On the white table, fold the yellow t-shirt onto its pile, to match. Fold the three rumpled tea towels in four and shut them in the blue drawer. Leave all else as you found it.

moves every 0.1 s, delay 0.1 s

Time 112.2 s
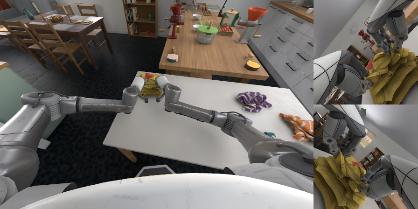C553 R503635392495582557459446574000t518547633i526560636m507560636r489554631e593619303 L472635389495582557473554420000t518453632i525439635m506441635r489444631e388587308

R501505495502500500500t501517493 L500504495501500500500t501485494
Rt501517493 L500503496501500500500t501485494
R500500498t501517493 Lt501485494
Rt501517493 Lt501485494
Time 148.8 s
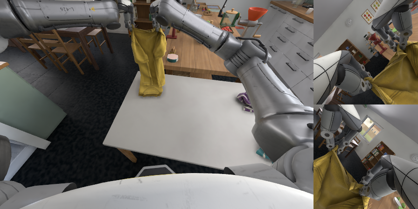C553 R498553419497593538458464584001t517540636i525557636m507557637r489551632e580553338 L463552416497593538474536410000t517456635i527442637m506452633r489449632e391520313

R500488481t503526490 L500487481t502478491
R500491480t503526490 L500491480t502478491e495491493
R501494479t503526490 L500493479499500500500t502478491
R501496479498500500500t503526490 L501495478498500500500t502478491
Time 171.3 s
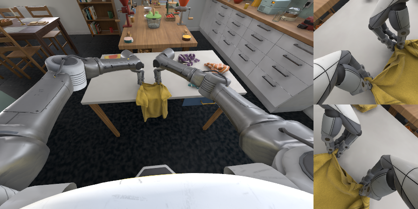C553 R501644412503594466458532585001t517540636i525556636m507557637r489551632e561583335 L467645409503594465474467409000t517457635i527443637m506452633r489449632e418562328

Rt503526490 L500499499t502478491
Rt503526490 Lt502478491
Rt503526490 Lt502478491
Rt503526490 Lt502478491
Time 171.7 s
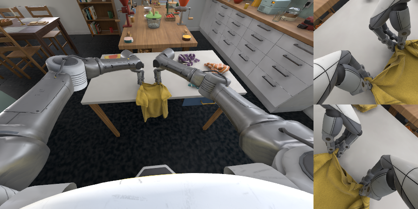C553 R500645412503594466458532585001t517540636i525556636m507557637r489551632e561583335 L467645409503594465474467409000t517457635i527443637m506452633r489449632e419562328

Rt503526490 Lt502478491
Rt503526490 Lt502478491
R501498498t503526490 Lt502478491
Rt503526490 Lt502478491
Rt503526490 Lt502478491
Rt503526490 Lt502478491
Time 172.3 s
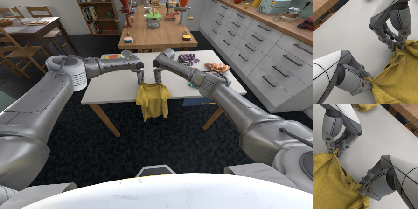C553 R501644412503594466458532585001t517540636i525556636m507557637r489551632e562583335 L467645409503594465474467409000t517457635i527443637m506452633r489449632e419562328

Rt503526490 Lt502478491
Rt503526490 Lt502478491 B502500500
Rt503526490 Lt502478491 B506500500
Rt503526490 Lt502478491 B512500500
Rt503526490 Lt502478491 B517500500
Rt503526490 Lt502478491 B522500501
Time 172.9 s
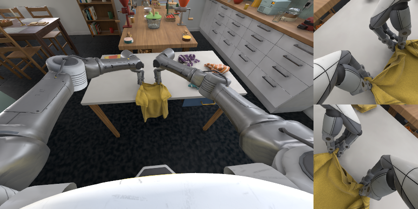C553 R501644413503594466458531585001t517540636i525556636m507557637r489551632e561583337 L467644410503594466474468409000t517457635i527443637m506452633r489449632e419562330

Rt503526490 Lt502478491 B527500501
Rt503526490 Lt502478491 B532500501
Rt503526490 Lt502478491 B536500501
Rt503526490 Lt502478491 B539500501
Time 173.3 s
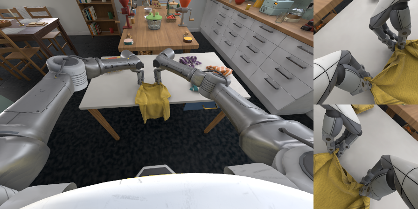C553 R501644412503594466458532585001t517540636i525556636m507557637r489551632e561583335 L467645410503594465474467409000t517457635i527443637m506452633r489449632e419562329

Rt503526490 Lt502478491 B542500500
Rt503526490 Lt502478491 B545500501
Rt503526490 Lt502478491 B547500501
Rt503526490 Lt502478491 B549500501
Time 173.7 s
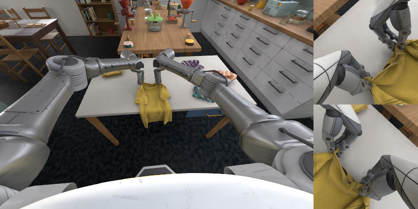C553 R501644412502594466458532585001t517540636i525556636m507557637r489551632e561583338 L467645410503594465474467409000t517457635i527443637m506452633r489449632e419562331

Rt503526490 Lt502478491 B549500501
Rt503526490 Lt502478491 B549500501
Rt503526490 Lt502478491 B549500501
Rt503526490 Lt502478491 B548500501
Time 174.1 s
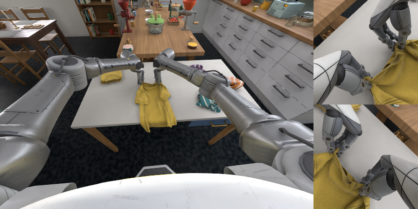C553 R501644412503594466458532585001t517540636i525556636m507557637r489551632e562583335 L467645409503594465474467409000t517457635i527443637m506452633r489449632e419562328

R500499498t503526490 Lt502478491 B547500501
Rt503526490 Lt502478491 B545500501
Rt503526490 Lt502478491 B542500501
Rt503526490 Lt502478491 B538500501
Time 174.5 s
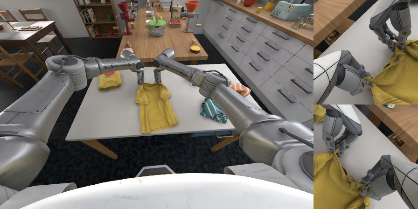C553 R501645412503594466458532585001t517540636i525556636m507557637r489551632e562583336 L467645409503594465474467409000t517457635i527443637m506452633r489449632e418562330

Rt503526490 Lt502478491 B534500501
Rt503526490 Lt502478491 B531500501
Rt503526490 L500498497t502478491 B526500500
Rt503526490 Lt502478491 B521500500
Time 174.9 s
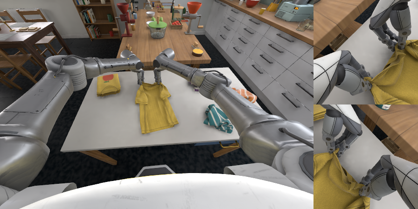C553 R501644412503594466458532585001t517540636i525556636m507557637r489551632e562583336 L467645409503594465474467409000t517457635i527443637m506452633r489449632e418562329

Rt503526490 Lt502478491 B516500500
Rt503526490 Lt502478491 B511500501
Rt503526490 Lt502478491
Rt503526490 Lt502478491
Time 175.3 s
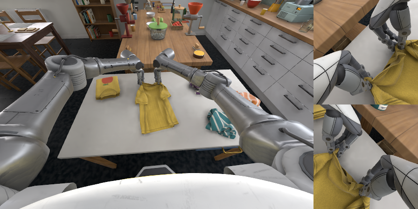C553 R501644411503594466458532585001t517540636i525556636m507557637r489551632e562583334 L467645409503594465474467409000t517457635i527443637m506452633r489449632e418561327

Rt503526490 Lt502478491
Rt503526490 Lt502478491
Rt503526490 Lt502478491
Rt503526490 Lt502478491
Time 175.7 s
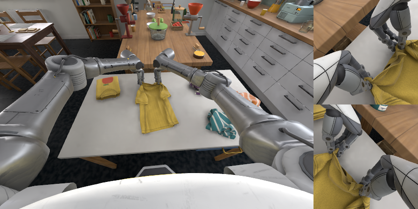C553 R501644412503594466458532585001t517540636i525556636m507557637r489551632e562583335 L467645409503594465474467409000t517457635i527443637m506452633r489449632e419562328

Rt503526490 Lt502478491
Rt503526490 Lt502478491
Rt503526490 Lt502478491
Rt503526490 Lt502478491
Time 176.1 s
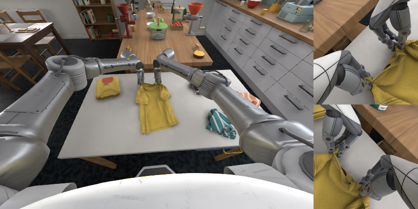C553 R501644412503594466458532585001t517540636i525556636m507557637r489551632e562583335 L467645409503594465474467409000t517457635i527443637m506452633r489449632e419562328

Rt503526490 L500499498t502478491
Rt503526490e496496501 Lt502478491
Rt503526490e498491503 Lt502478491
Rt503526490e499487504 Lt502478491
R500499499t503526490 L500499499t502478491
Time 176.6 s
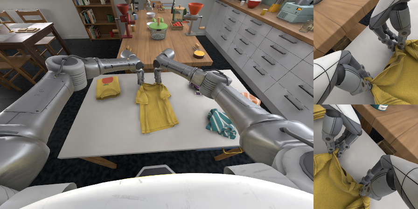C553 R500644412503594466458532585001t517540636i525556636m507557637r489551632e563580336 L467645409503594465474467409000t517457635i527443637m506452633r489449632e418562328

R501500500499500500500t503526490 L500501500499500500500t502478491
R500504501497500500500t503526490 L500503501497500500500t502478491
R500506502496501499500t503526490 L499505503496500500500t502478491
R500506503496501499500t503526490 L499505503496501500500t502478491
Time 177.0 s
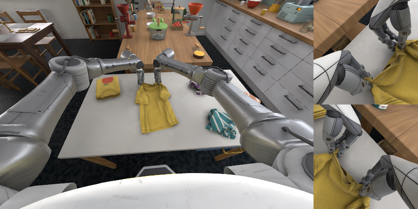C553 R500646413503593464458534584001t517540636i525556636m507557637r489551632e558579336 L467646410503593463474465410000t517457635i527443637m506452633r489449632e424564329

R500506503496500499500t503526490 L499505502497501500500t502478491
R500505502496500500500t503526490 L501501506498501500500t502478491
R500504501496501499500t503526490 L500501505498501500500t502478491e559520497
R500505498497500499500t503526490 L500504496497500500500t502478491e550518494
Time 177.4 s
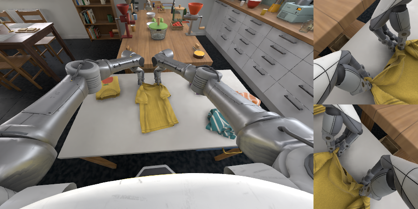C553 R501649415503590457459540582001t517540636i525556636m507557637r489551632e545577336 L468647414504591458472461412000t517457635i527443637m506452633r489449632e440570329

R500504495498500499500t503526490e456487496 L498507489t502478491e527511496
R501499496t503526490e466486496 Lt502478491
Rt503526490e482492498 Lt502478491
Rt503526490 Lt502478491
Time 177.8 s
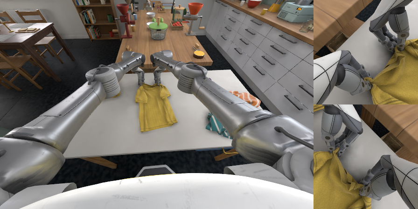C553 R500651415503589455459543581001t517540636i525556636m507557637r489551632e532573335 L467650413504590456472458413000t517457635i527443637m506452633r489449632e447572328

Rt503526490 Lt502478491
R503498495t503526490 Lt502478491
Rt503526490e502500501 Lt502478491
Rt503526490e500500500 Lt502478491
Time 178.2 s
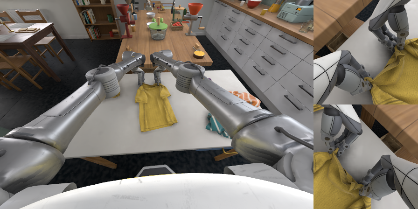C553 R500650415504589455460543581001t517540636i525556636m507557637r489551632e533573335 L467650413504590456473458413000t517457635i527443637m506452633r489449632e446572328

Rt503526490e498500500 Lt502478491
Rt503526490e498500500 Lt502478491
Rt503526490e498500500 Lt502478491
Rt503526490e498500500 Lt502478491
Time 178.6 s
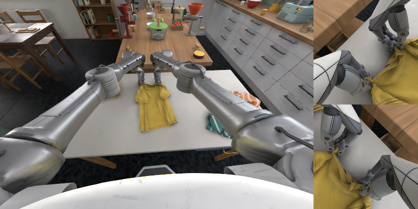C553 R500650415504589455460543581001t517540636i525556636m507557637r489551632e533573335 L467650413504590456473458413000t517457635i527443637m506452633r489449632e446572328

Rt503526490e498500500 Lt502478491
Rt503526490e498500500 Lt502478491
Rt503526490e498500500 Lt502478491
Rt503526490e498500500 Lt502478491
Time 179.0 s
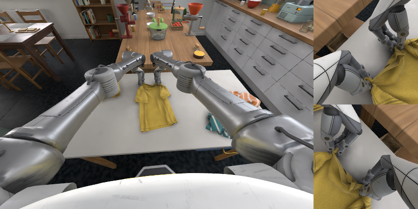C553 R500651415504589455460543581001t517540636i525556636m507557637r489551632e533573335 L467650413504590456473458413000t517457635i527443637m506452633r489449632e445572328

Rt503526490e498500500 Lt502478491e506500500
Rt503526490e498500500 Lt502478491
Rt503526490e498500500 Lt502478491
Rt503526490e498500500 Lt502478491
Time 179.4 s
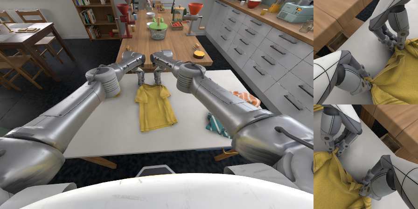C553 R500651415504589455460543581001t517540636i525556636m507557637r489551632e533573335 L467650413504590456473459413000t517457635i527443637m506452633r489449632e447572328

Rt503526490e498500500 Lt502478491
Rt503526490e498500500 Lt502478491
Rt503523491i497487495m499493496r500502500 Lt502481493i496514495m500500499r500498500
Rt501511495i500499499m500501497r500509500 Lt500493496i498504498m501491501r500492500
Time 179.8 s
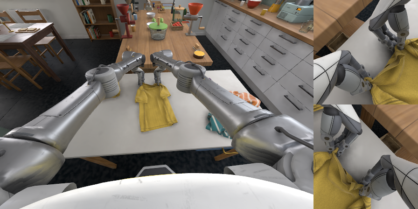C553 R500651415504589455460543581001t517540636i525556636m507557637r489551632e533573335 L467650413504590456473458413000t517457635i527443637m506452633r489449632e446572328

Rt499497498i500509500m500510499r500513501e505501501 Lt499507499i498494499m501485503r500481502
R502497494t499492499i500513500m500512499r500517501e512501503 L499497493t498511499i499488499m500482503r500487500
Rt498489500i500516500m500511500r500511500e516501503 Lt498512500i499488499m500483502r500492499
Rt499493500i500507499m500505500r500506499 L500498493500500500500t499508500i499490499m500491500r500496499e501501500
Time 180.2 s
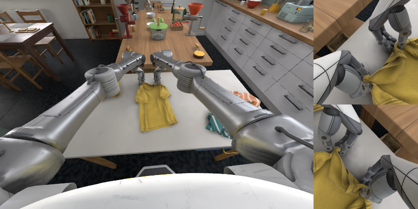C553 R500650415504589455460543581015t516536634i525566636m506567635r489567632e536573336 L467650413504590456473458413012t516464634i525436636m506436636r489433632e444572328

Ri500501499e502501500 Lt500502501i499497500e508501499
Re505501501
Re507501501 L499497494t500499500r500499500
Ri500499500e507501501 Le504501499
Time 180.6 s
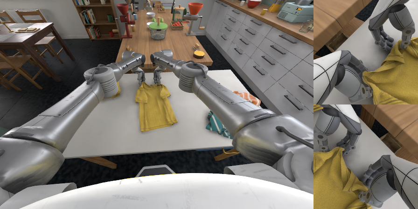C553 R500650415504589455460543581023t515531634i525570635m507570635r489570631e535572336 L467650412504589456472458414022t515469635i524430636m507430635r489430632e444572328

R501498493e507501501
hold
hold
hold
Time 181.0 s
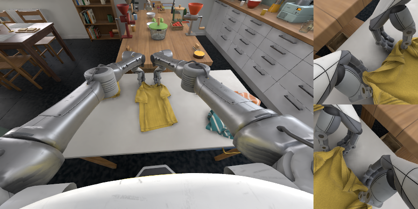C553 R500650415504589455460543581023t515531634i525570635m507570635r489570631e537573336 L467650413504590456473458413022t515468634i524430636m507430635r488430632e445572328

hold
R501497495
hold
R501496495
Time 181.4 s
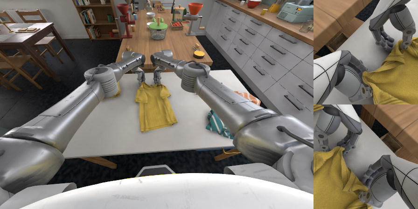C553 R500650415504589455460543581023t515531634i525570635m507570635r489570631e536572336 L467650413504590456472458413022t515468634i524430636m507430635r488430632e445572328

Re501501500
Re504501500
Re506502501
Re506502501 Le504501499
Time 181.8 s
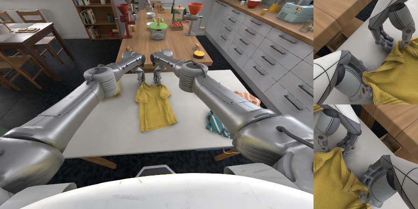C553 R500650415504589455460543581023t515531634i525570635m507570635r489570631e536572336 L467650413504590456472458413022t515468634i524430636m507430635r488430632e444572328

Re501501500 Le506501499
Re497500499 Le508500499
Re497501499 Le508500499
R501495497502500499500t499496500i500504500m500504500r500505500 L499495497502500501500t499504500i500497500m500497500r500497500
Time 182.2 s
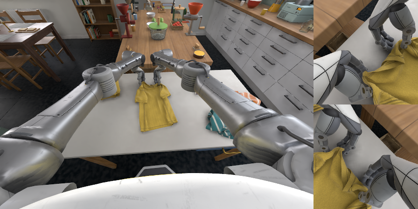C553 R500649415504589455460543581023t515531634i525570635m507570635r489570631e537572336 L467650413504589456473458413022t515468634i524430636m507430635r488430632e443572328

R501490502505499497500t499494500i500507500m500506500r500507500 L499490501504501504500t499507500i500493500m500493500r500493500
R501485505508499495500m500506500 L498485505507502507500m500494500
R503481506511498493500 L496480506509503509500
R505479503512497495500 L495479503510503507500
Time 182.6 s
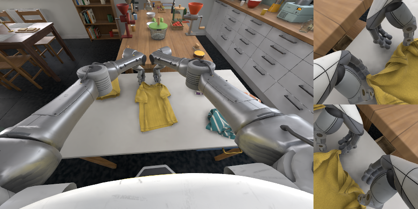C553 R501645419511593465461537585035t514525634i525576636m507577635r489577631e546569338 L466645416494593464474463411035t514475634i524423636m507424635r488423632e436569329

R507479499510495500500 L494480498510505501500
R510481495508494504500 L492481493509506497500
R513482494507493505500 L490481491508507496500
R516482492507493506500e541493497 L489482490508507496500e463493492
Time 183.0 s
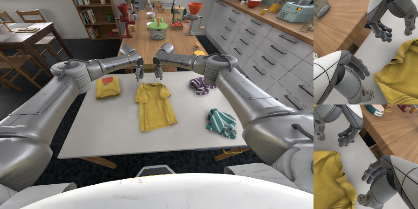C553 R505637419512597479453524585035t514525634i525577636m507577635r489577631e566566339 L462637416492597478466476409035t514475634i524423636m507423635r488423632e416565327

R519482490507493506500 L488483488508507495500
R521483486507493505500 L486483483507507495500
R523484482507494505500 L485483479507507496500
R524485480507494505500 L485485477507506496500
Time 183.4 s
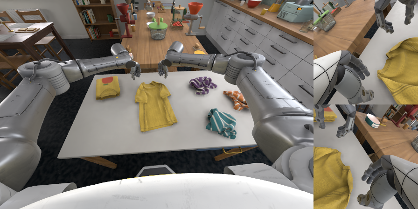C553 R513630415506599491444510582035t514525634i525577636m507577635r489577631e587562335 L457630410495599490456489411035t514475634i524423636m507423635r488423632e397562320

R525488479506494505500 L485487475507505496500
R523490480504495504500 L487490477505505497500
R518493482503496503500 L490493481504504497500
R511496488502497502500 L494496487502503498500
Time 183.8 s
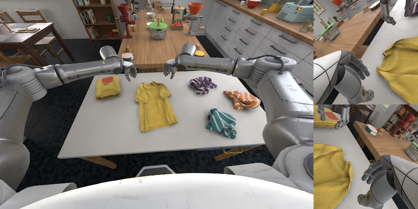C553 R522625407501600500437500578035t514525634i525577636m507577635r489577631e603562328 L452625402499600500450500414035t514475634i524423636m507423635r488423632e382562312

R505499495 L497498494
R501499499
L499500499
hold
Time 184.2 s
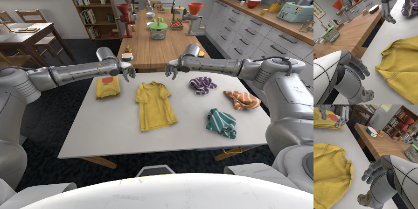C553 R524625406500600500436500577035t514525634i525577636m507577635r489577631e605562326 L451625400500600500449500414035t514475634i524423636m507423635r488423632e381562311

hold
hold
R500500500
hold
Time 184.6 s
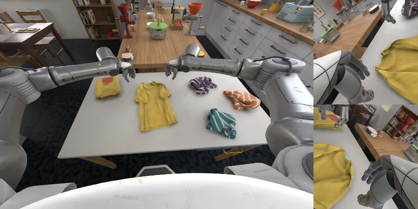C553 R524625406500600500437500577035t514525634i525577636m507577635r489577631e605562327 L451625400500600500449500414035t514475634i524423636m507423635r488423632e381562311

R499500500
hold
R500499499
R500499498t500499500i500501500m500501500r500501500
R501499492500498500500t499496500i500504500m500504500r500504500 L502501496500498500500t500501500i500499500m500499500r500499500
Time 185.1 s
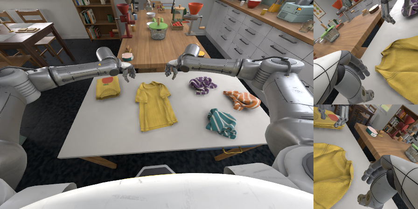C553 R523625406500600500436500577035t514525634i525577636m507577635r489577631e605562327 L451625400500600500449500414035t514475634i524423636m507423635r488423632e381562311

R501499484500495500500 L503504491500496500500
R501499474500492500500 L505507486501494500500
R500499466500490500500e514493492 L507509483501493500500
R499499464500488500500t500499500e514493491 L507511481500492500500e500511498
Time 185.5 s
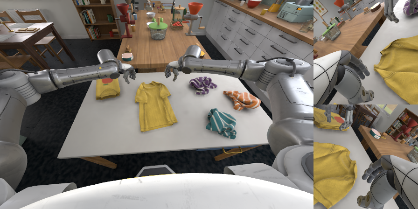C553 R524625400500600501431500573043t514522634i525580636m507581635r489581631e608562324 L452627397500600500453500412037t514476634i524422636m507422636r488422632e380565309

R498499465499487500500 L507511482500492500500
R497499465499488500500 L506511484500492500500
R497499466499488500500 L507511485500492500500
R496499466499488500500 L506510486500492500500
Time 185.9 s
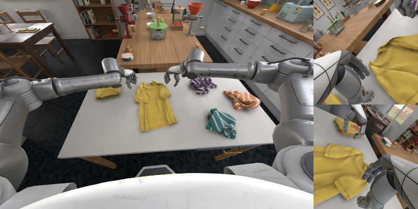C553 R523625386500600501420499560043t514521634i525580636m507581635r489581631e615559320 L455632390500600501464501407037t514476634i524422636m507422636r488422632e379570308

R495500467499487500500 L506510486500492500500
R494500468499487500500 L505510487500493500500
R492500468499486500500 L505509488500494500500
R489501469499485500500 L505509489500496500500
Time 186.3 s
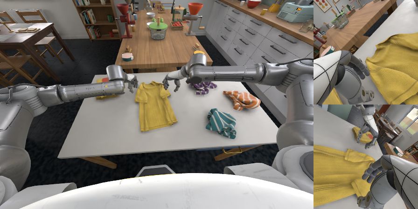C553 R521625371500600501409500542044t514521634i525580636m507581635r489581631e619557317 L457637384500600501477501403037t514476634i524422636m507422636r488422632e380577306

R487503470499485500500 L505508489500497500500
R485505470499485500500e493499506 L505508489499497500500
R483505470500484500500e490500508 L504508490500497500500
R481505471500484500500e487502510 L504508492500497500500
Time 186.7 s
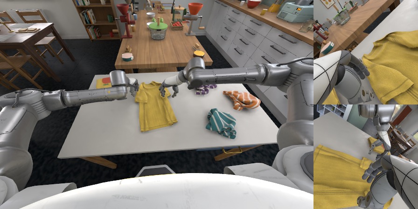C553 R516627360500600500403500523044t514521634i525580636m507581635r489581631e618557318 L459640380500600500481500402037t514476634i524422636m507422636r488422632e380580306

R481506472500485500500e487503510 L504509493500497500500
R481507472499486500500 L503511495500497500500
R481507472499486500500 L502511496500498500500
R483508474499487500500 L501512497500499500500
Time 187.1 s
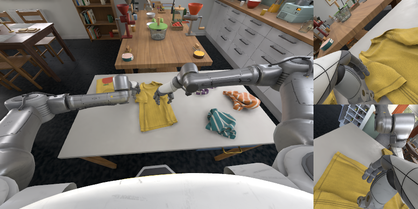C553 R508630348500600500400500500044t514521634i525580636m507581635r489581631e613558322 L461645378500600500486500401037t514476634i524422636m507422636r488422632e382585305

R484508477500489500500 L500512498
R487506482500492500500 L500510499
R490504486500494500500 L500507499
R494502491 L500504499
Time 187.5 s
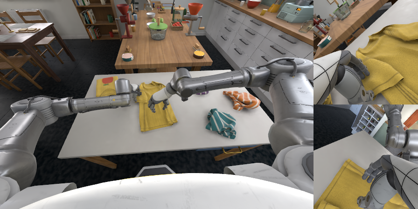C553 R501634338500600500401500483044t514521634i525580636m507581635r489581631e607562325 L461651377500600500487500401037t514476634i524422636m507422636r488422632e383589304

R498501496500499500500
hold
hold
Li501500500
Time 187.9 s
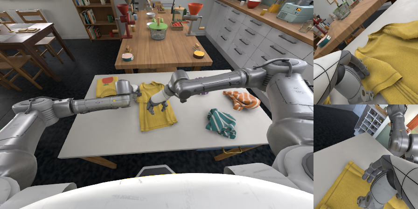C553 R500634337500600500402500481044t514521634i525580636m507581635r489581631e607562326 L461651377500600500487500401037t514476634i525422636m507422636r488422632e383589304

hold
hold
R500500500 L500500499
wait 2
Li500500499
hold
L500500500i499500500
L500500502
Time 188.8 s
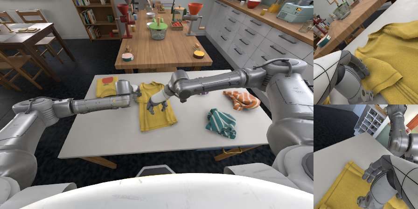C553 R500635337500600500402500481044t514521634i525580636m507581635r489581631e607562326 L461652377500600500487500401037t514476634i525423635m507422635r488422632e383589304

hold
L501499501i500499500
hold
Li500498500
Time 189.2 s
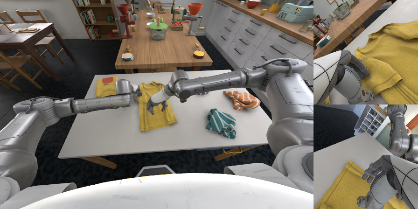C553 R500635337500600500402500481044t514521634i525580636m507581635r489581631e607562326 L462652378500600500487500401037t514476634i524423635m507423635r488422632e384589304

L500500499
hold
hold
L500501499i501498501
L500502499
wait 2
L500502500t500498500i500501500m500502500r500502500
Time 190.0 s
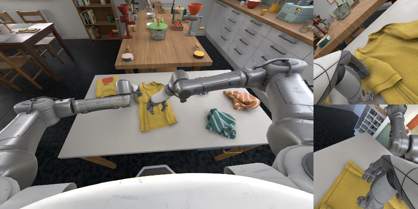C553 R500635337500600500402500481044t514521634i525580636m507581635r489581631e607562326 L462652379500600501487501401037t514476634i525423635m507423635r488422632e384590304

Lt500494499i500503499r500506500
L500502500t501487498i499507499m500504499r500506500
L500502501t501481495i499510498m500505498r500505500
L500502501t501485496m500505498r500503500
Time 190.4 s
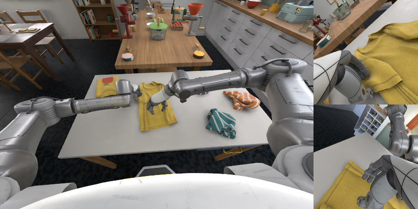C553 R500635337500600500402500481044t514521634i525580636m507581635r489581631e607562326 L462652379500600501487501401020t516464632i524429634m507427634r488428632e384590304

Lt500490497i500507498m500505499r500504500
L500501500t499495499i500505499
L500501501t499497500m500503500r500503500
L500501501t499497500i500503500m500503500r500503500
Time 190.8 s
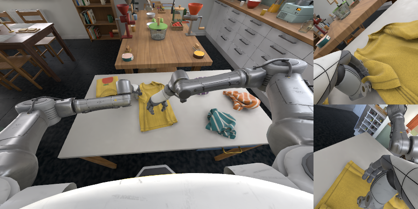C553 R500635337500600500402500481044t514521634i525580636m507581635r489581631e607562326 L462653380500600501487501401005t518455630i524436633m507432633r489431632e384590304

L500501501t499497499i500503500r500503500
L500501501t499496499i500504500m500503500r500503500
L500502501t499495499r500503500
L500502501t499495499i500504500m500502500
